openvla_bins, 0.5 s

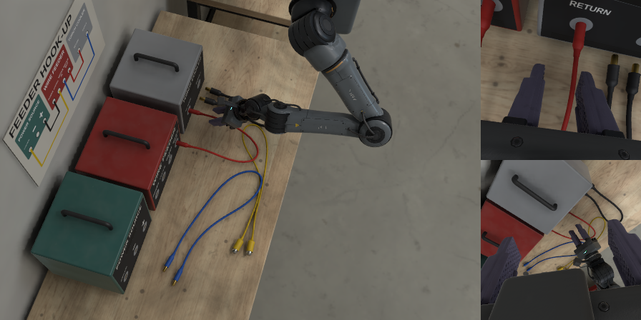R -207 -545 1734, -5 52 85, 85 -43 31, 94. L -81 -143 2019, -66 9 75, 27 -90 35, 34. Base. Camera 1913, 2 -41 -91

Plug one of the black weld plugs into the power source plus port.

128 128 128 128 128 128 255 146 78 164 124 126 128 93 128 128 128
